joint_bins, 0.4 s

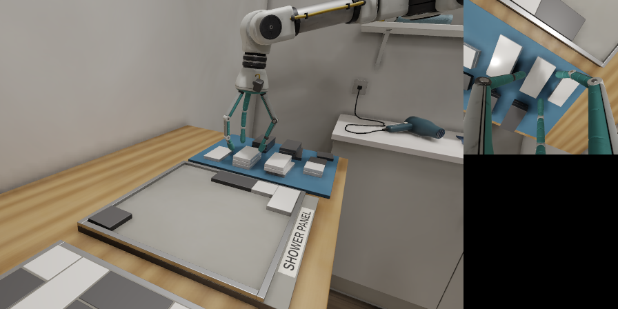R joints 94 62 -110 93 90 -73 34, 575 -443 61, 0 0 -100, 100 -5 0, 76, tips 0 -45 200, 38 22 200, -38 22 200. Torso joints 466. Base. Camera 373 253 303, 30 -88 -36, -93 -35 8

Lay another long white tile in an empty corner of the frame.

122 126 129 124 128 132 126 112 128 128 128 128 128 128 128 128 128 128 128 128 128
